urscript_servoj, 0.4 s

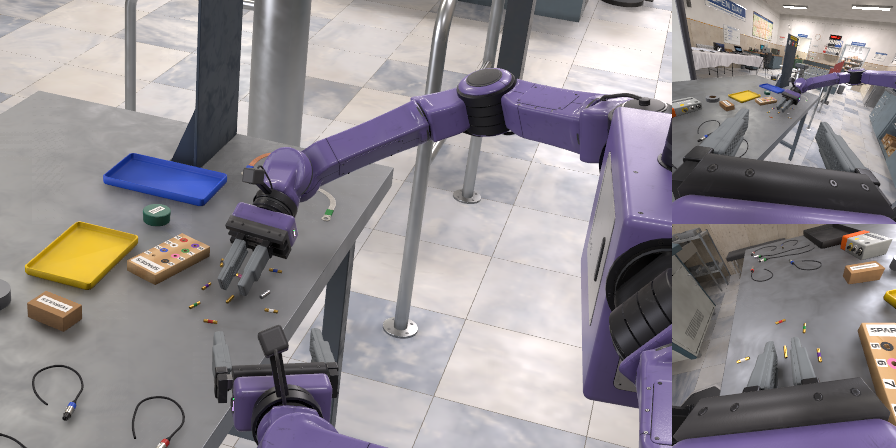R joints 79 44 79 75 144 50 -103, 614 -108 25, 18 87 -47, 98 -21 0, 22. L joints 126 94 44 109 13 -62 99, 481 279 197, 35 -93 -7, -93 -35 1, 94. Torso joints 720. Camera 285 1258 894, 12 -87 -48, -98 -18 9
servoj([1.3810, 0.7737, 1.3827, 1.3029, 2.5155, 0.8731, -1.7972]) # right
rq_move(195) # right
servoj([2.1942, 1.6433, 0.7670, 1.9002, 0.2232, -1.0810, 1.7241]) # left
rq_move(0) # left
set_torso([0.720])

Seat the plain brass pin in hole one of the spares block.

servoj([1.3580, 0.7519, 1.3883, 1.2821, 2.5206, 0.8628, -1.8088]) # right
servoj([2.1940, 1.6422, 0.7664, 1.8989, 0.2249, -1.0815, 1.7230]) # left
